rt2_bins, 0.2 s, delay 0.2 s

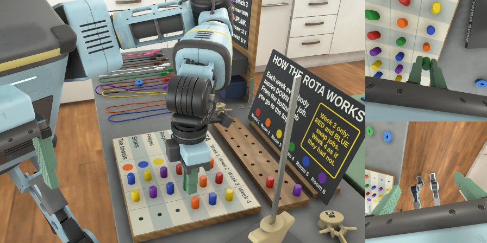R 492 -109 1043, 0 0 -100, 0 -100 0, 110. L 464 235 834, 0 0 -100, 87 -49 0, 16. Base. Camera 831 -164 1307, -60 62 -51, 72 69 -1

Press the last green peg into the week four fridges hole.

0 128 128 128 128 128 128 0 126 125 125 128 128 127 254 128 128 128
